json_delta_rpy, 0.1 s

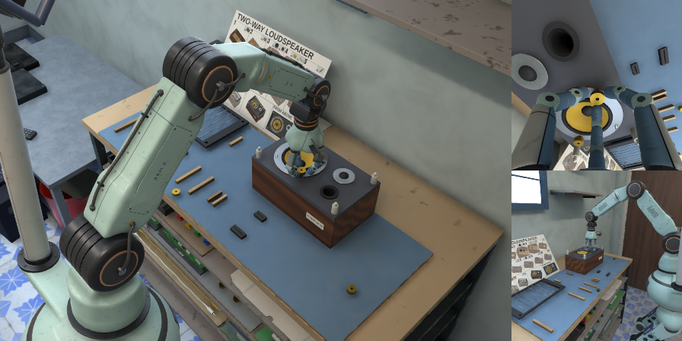R 536 1 158, 0 0 -100, -55 84 0, 27, tips 0 -22 146, 19 11 147, -19 11 146. Base. Camera -233 -644 1115, 49 52 -70, 73 -68 0

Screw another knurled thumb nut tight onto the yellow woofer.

{"arm": {"position": {"x": 0.6, "y": -0.2, "z": -0.5}, "rotation": {"roll": -0.3, "pitch": -0.3, "yaw": 12.7}, "grip": 0.13}}
